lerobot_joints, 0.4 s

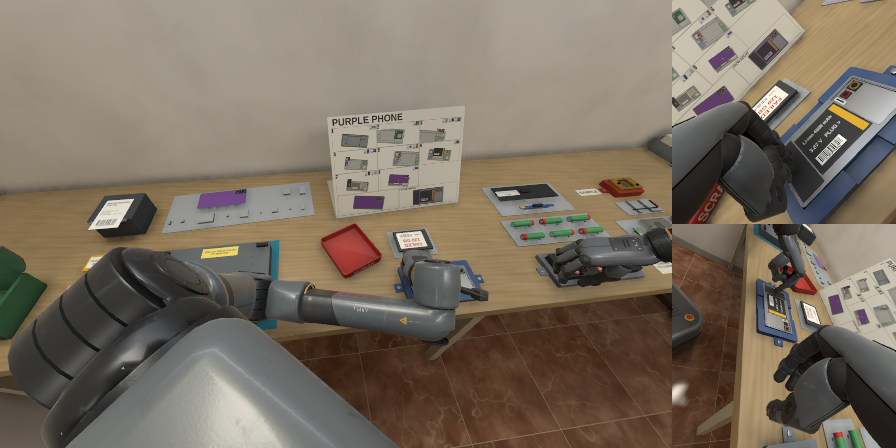R joints 61 39 -43 51 101 -91 -86, 649 -221 101, 0 -1 -100, -24 97 -1, 21, tips 17 28 124, 25 66 125, 6 66 125, -14 66 121. L joints 19 23 -56 112 -9 -101 89, 483 65 28, 2 -2 -100, -87 -50 -1, 0, tips 24 -44 80, 24 -48 124, 6 -44 75, -13 -40 67. Torso joints 655. Base. Head 36 49. Camera 111 46 607, 53 38 -75, 59 -81 0
{"right_j1.pos": 61.5, "right_j2.pos": 39.4, "right_j3.pos": -42.8, "right_j4.pos": 51.0, "right_j5.pos": 100.6, "right_j6.pos": -90.7, "right_j7.pos": -86.5, "right_grip.pos": 22, "right_thumb_x.pos": 17.0, "right_thumb_y.pos": 27.8, "right_thumb_z.pos": 123.8, "right_index_x.pos": 25.2, "right_index_y.pos": 65.7, "right_index_z.pos": 125.0, "right_middle_x.pos": 5.6, "right_middle_y.pos": 65.6, "right_middle_z.pos": 124.9, "right_ring_x.pos": -14.3, "right_ring_y.pos": 66.0, "right_ring_z.pos": 121.2, "left_j1.pos": 19.3, "left_j2.pos": 23.5, "left_j3.pos": -55.9, "left_j4.pos": 111.9, "left_j5.pos": -9.0, "left_j6.pos": -101.0, "left_j7.pos": 89.0, "left_grip.pos": 0, "left_thumb_x.pos": 23.5, "left_thumb_y.pos": -44.0, "left_thumb_z.pos": 80.4, "left_index_x.pos": 23.6, "left_index_y.pos": -48.2, "left_index_z.pos": 124.1, "left_middle_x.pos": 5.6, "left_middle_y.pos": -43.7, "left_middle_z.pos": 74.7, "left_ring_x.pos": -13.1, "left_ring_y.pos": -40.3, "left_ring_z.pos": 67.0, "t1.pos": 655.2, "forward.pos": 0.0, "left.pos": 0.0, "turn_left.pos": 0.0, "pan.pos": 35.9, "tilt.pos": 49.1}

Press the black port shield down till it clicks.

{"right_j1.pos": 61.8, "right_j2.pos": 39.2, "right_j3.pos": -42.9, "right_j4.pos": 50.3, "right_j5.pos": 100.6, "right_j6.pos": -90.9, "right_j7.pos": -86.7, "right_grip.pos": 22, "right_thumb_x.pos": 17.2, "right_thumb_y.pos": 28.6, "right_thumb_z.pos": 123.9, "right_index_x.pos": 24.9, "right_index_y.pos": 65.5, "right_index_z.pos": 125.1, "right_middle_x.pos": 5.6, "right_middle_y.pos": 65.5, "right_middle_z.pos": 124.9, "right_ring_x.pos": -14.7, "right_ring_y.pos": 65.8, "right_ring_z.pos": 121.2, "left_j1.pos": 19.6, "left_j2.pos": 23.1, "left_j3.pos": -55.7, "left_j4.pos": 111.5, "left_j5.pos": -8.4, "left_j6.pos": -101.4, "left_j7.pos": 88.7, "left_grip.pos": 0, "left_thumb_x.pos": 23.9, "left_thumb_y.pos": -44.0, "left_thumb_z.pos": 80.3, "left_index_x.pos": 23.6, "left_index_y.pos": -45.1, "left_index_z.pos": 123.1, "left_middle_x.pos": 5.6, "left_middle_y.pos": -43.7, "left_middle_z.pos": 74.6, "left_ring_x.pos": -13.0, "left_ring_y.pos": -40.5, "left_ring_z.pos": 67.0, "t1.pos": 654.3, "forward.pos": -0.1, "left.pos": 0.0, "turn_left.pos": 0.0, "pan.pos": 35.8, "tilt.pos": 49.0}
